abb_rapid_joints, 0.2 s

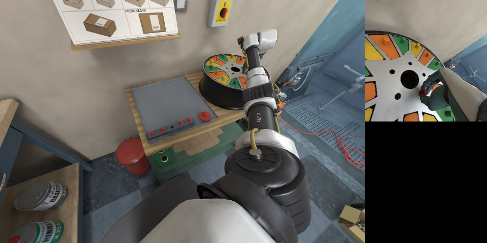R joints 53 64 46 26 -75 22, 384 -823 984, 0 0 -100, 43 -90 0, 7, tips 15 35 124, 23 57 125, 6 58 125, -10 43 56, -22 42 51. Torso joints 281. Base. Head -40 49. Camera 93 -57 1371, 44 -42 -80, -63 -77 5
MoveAbsJ [52.8,64.1,45.7,25.8,-74.5,22.2], vmax, fine, tool0;
g_MoveTo 7.4;
Set_thumb [14.8,34.9,123.9];
Set_index [23.3,57.1,125.2];
Set_middle [5.5,57.7,125.1];
Set_ring [-9.9,43.1,56.0];
Set_little [-21.9,41.8,50.9];
Set_torso [280.8];
Set_base [0.0,0.0,0.0];
Set_head [-39.6,48.7];

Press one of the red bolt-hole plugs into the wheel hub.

MoveAbsJ [51.8,64.0,45.2,26.3,-73.4,22.5], vmax, fine, tool0;
g_MoveTo 0.0;
Set_thumb [15.9,46.8,120.0];
Set_index [22.3,50.8,122.8];
Set_middle [5.5,51.9,122.6];
Set_ring [-10.1,42.9,55.8];
Set_little [-21.6,41.8,50.8];
Set_head [-39.5,48.7];
